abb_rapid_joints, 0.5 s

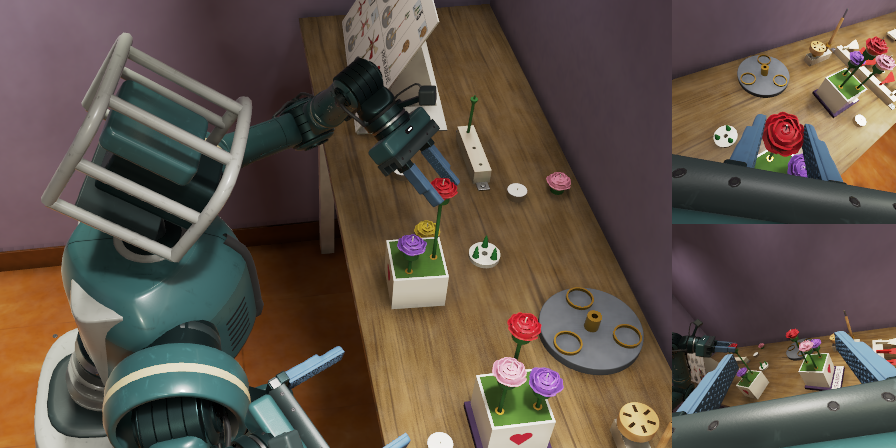R joints 10 56 74 143 -70 83 30, 268 -308 1139, 87 50 -7, 47 -85 -22, 110. L joints 67 40 -29 123 -106 92 23, 461 121 1033, 57 -53 -63, -68 -73 1, 41. Torso joints 244. Base. Camera 166 -817 1944, 9 69 -71, 99 -13 0
T_ROB_R: MoveAbsJ [9.5,56.4,73.9,143.3,-70.1,83.3,30.1], vmax, fine, tool0;
T_ROB_R: g_MoveTo 110.0;
T_ROB_L: MoveAbsJ [66.8,40.2,-28.6,122.9,-105.8,91.8,22.8], vmax, fine, tool0;
T_ROB_L: g_MoveTo 40.8;
Set_torso [243.8];
Set_base [0.0,0.0,0.0];

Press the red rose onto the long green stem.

T_ROB_L: MoveAbsJ [62.3,41.8,-28.6,124.5,-107.5,88.9,21.5], vmax, fine, tool0;
T_ROB_L: g_MoveTo 29.7;
Set_base [-0.2,-0.2,0.0];
